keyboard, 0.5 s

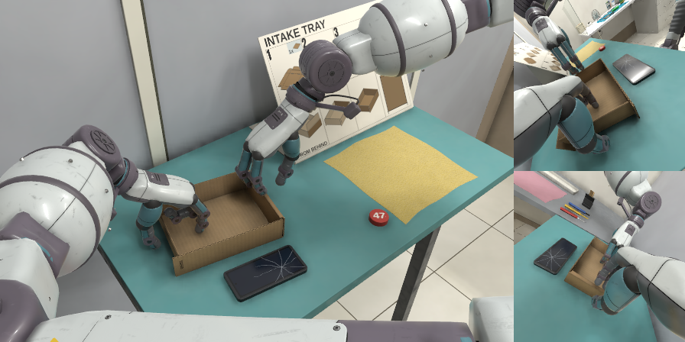R 24 631 709, -1 100 1, -90 -1 -44, 25, tips 21 36 153, 30 80 155, 5 81 155. L -159 689 619, 2 100 0, -89 2 -45, 45, tips 19 -13 151, 21 -102 153, 8 -54 93. Base. Camera 710, 0 65 76, 100 1 0

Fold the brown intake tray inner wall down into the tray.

R> d1 f12 middle 0 1 1 L> index 0 -1 -1
